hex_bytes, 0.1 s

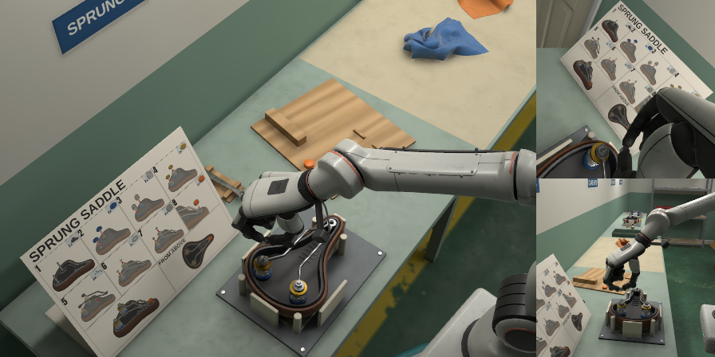R -9 1102 738, -3 100 2, -96 -3 28, 0, tips 24 51 154, 26 82 157, 9 63 95, -14 59 85, -31 57 77. Base. Camera 1256, 0 77 63, 100 1 0

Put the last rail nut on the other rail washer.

811805843800800800FF2800800800800800800800800800800800800800800800800800800
